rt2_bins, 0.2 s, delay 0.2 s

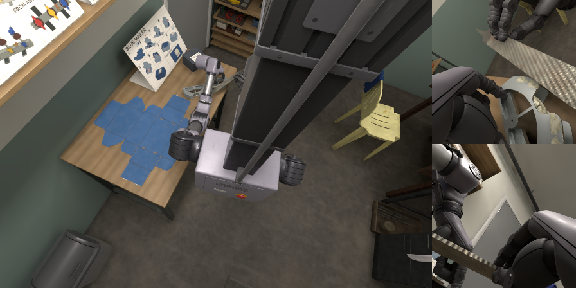R 666 64 904, 60 79 -10, 6 9 99, 0, tips 15 38 124, 21 52 125, 5 54 125, -12 56 121, -29 50 109. L 669 186 856, 12 8 -99, -65 76 -2, 54, tips 15 -2 124, 25 -99 126, 5 -43 74, -11 -40 66, -27 -37 60. Base. Camera -300 98 1940, 43 -1 -90, 20 -97 10

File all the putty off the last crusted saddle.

0 128 128 128 128 128 128 255 128 128 128 128 128 128 128 128 128 128 128 128 128 128 128 121 122 128 121 136 152 33 128 128 128 128 128 128 128 128 128 128 128 128 128 128 128 128 128 128
